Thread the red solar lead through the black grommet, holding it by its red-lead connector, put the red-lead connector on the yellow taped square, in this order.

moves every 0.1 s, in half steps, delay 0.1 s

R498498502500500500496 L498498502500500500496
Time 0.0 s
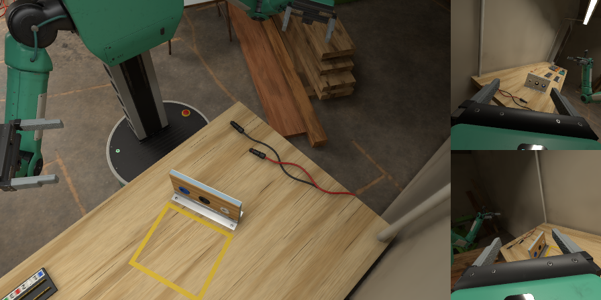C560 R420637329598507516515505401110e348713362 L554652429474507404404490526110e534710541

R506508501496498501500 L493506492501506494500
R520522500487496505490 L486516481503516484493
R535538499478496508500 L479528465505528475500
R546548498472494508493 L471538455507536467493
R549554498469492512500 L468542450508538461500
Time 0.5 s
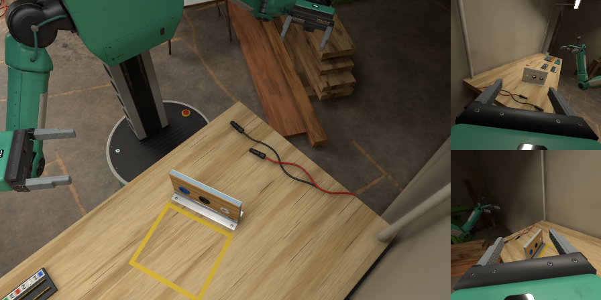C560 R426643329598513517518494402091e349714363 L551657422461515409408502540092e538708538

R547554498469492512493 L468542450508540461493
R547556498469494512500 L469542452508540461500
R548556496467494511494e518506502 L471542453508540461493e545476426
R548556496467492511500e520506500 L471544453508540461500
R548556496469492512493 L472544451508540461493
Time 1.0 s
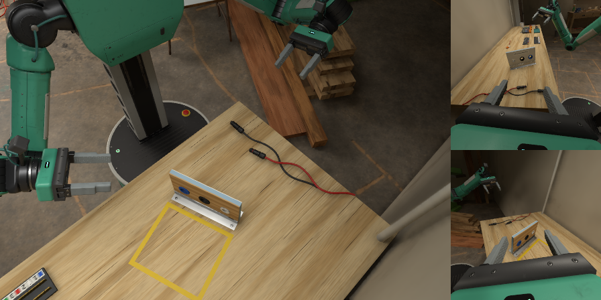C560 R441659327594529518528467410078e353715363 L542669408440541431436527572078e553700522

R548554496469492512500 L474544451508540461500
R548554496469494512493 L475542454506540460494
R548554496469494512500 L477542454506538462500
R548552496469492510493e519504498 L478542452508538461492
R548554496467492511500e523504499 L478542450508540461500
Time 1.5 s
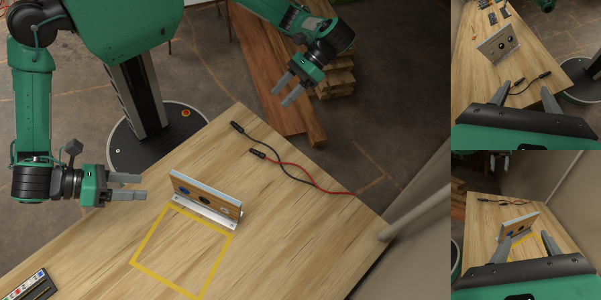C560 R455675326588545514539445426057e356716363 L536682395438568460481537591057e560694498

R548554494467494511493 L480542451508540461494e514456417
R548554494469494512500 L480540453508538461500e520438429
R548552496469492512493 L481540453506538460493e514438427
R548552496467492509500 L482540451506540460500e503444421
R548554494469494510496 L484540452508540461496e499440420
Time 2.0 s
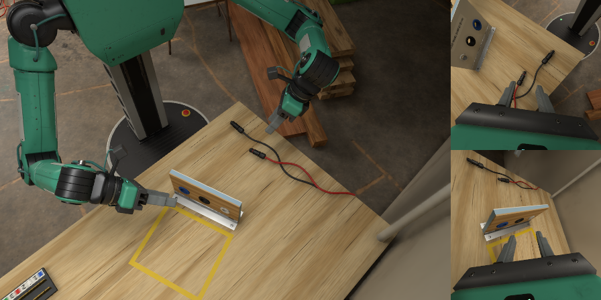C560 R469691324582557505551431449043e362716362 L531695380458590487530527592044e563681475

R542546495473496511500 L487534456507534467500e491456428
R531532497478496508500 L491524467504524474500e489470446
R518518500487496503500 L494512482501514484500e494478470
L497502495
hold
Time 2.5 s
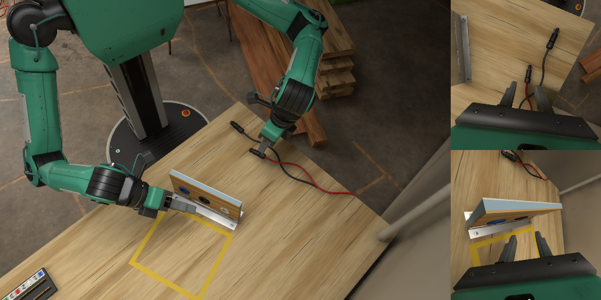C560 R478701323578562497557426466039e366717362 L528702371479598500556512582040e562670459

hold
hold
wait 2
R499496504 L497498503
hold
hold
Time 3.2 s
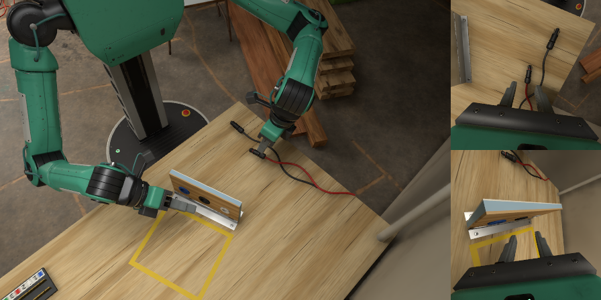C560 R478700323579562497557426465039e366717362 L528702371479598500556512582040e562670459

R498498502 L500502502500500500495
L504520501
L507542497500500500495
L507552497500498500500
L505550497
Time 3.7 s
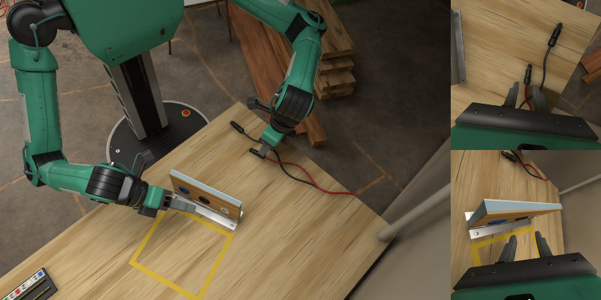C560 R477700323579562497557426465039e366717362 L529709371479598500556512582030e561672459

L502542498498498500500
L498532500498500500497
L498522502
R500498502 L498514502
hold
